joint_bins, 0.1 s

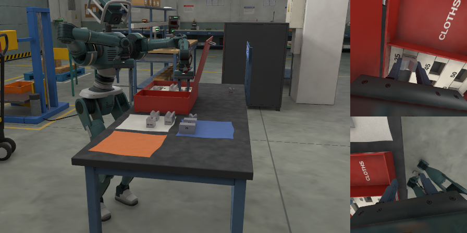R joints 122 47 -113 127 -72 79 -56, 344 -162 161, 0 0 -100, -76 -65 0, 59. L joints 99 25 -107 78 101 -78 -9, 540 122 87, 1 -1 -100, -87 -50 0, 35. Torso joints 385. Base. Camera 1757 -1412 503, -62 74 -28, 77 64 1

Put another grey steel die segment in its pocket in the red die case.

128 128 128 128 128 128 128 137 128 129 128 129 127 129 129 0 128 128 128 128
